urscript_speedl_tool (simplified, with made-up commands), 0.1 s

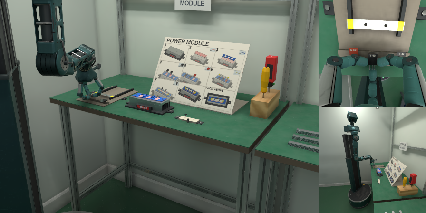R -326 479 1444, 9 99 14, 49 8 -87, 22, tips 0 -20 137, 17 10 136, -15 9 136. Base. Camera 1303, 0 34 94, 100 1 0

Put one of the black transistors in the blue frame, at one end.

speedl(in_tool([0.004, -0.002, -0.030, 0.00, 0.00, 0.00]), a=5)
rq_move(220)
set_thumb([0.000, 0.000, 0.000])
set_index([0.000, 0.000, 0.000])
set_middle([0.000, 0.000, 0.000])
set_base([0.000, 0.000, 0.00])
